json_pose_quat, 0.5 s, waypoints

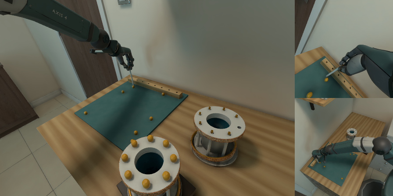R 739 298 129, 17 7 -98, 91 37 18, 0, tips 15 40 124, 21 59 125, 4 49 126. Base. Camera 403 -362 425, 44 70 -57, 79 -61 -13
{"arm": {"position": [0.739, 0.298, 0.129], "rotation": [0.049, 0.556, 0.826, 0.078], "gripper": 0.000, "thumb": [0.015, 0.040, 0.124], "index": [0.021, 0.059, 0.125], "middle": [0.004, 0.049, 0.126]}, "base": [0.000, 0.000, 0.000]}

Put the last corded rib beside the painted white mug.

{"arm": {"position": [0.733, 0.290, 0.126], "rotation": [0.050, 0.556, 0.826, 0.079], "thumb": [0.015, 0.041, 0.124], "middle": [0.004, 0.048, 0.125]}}
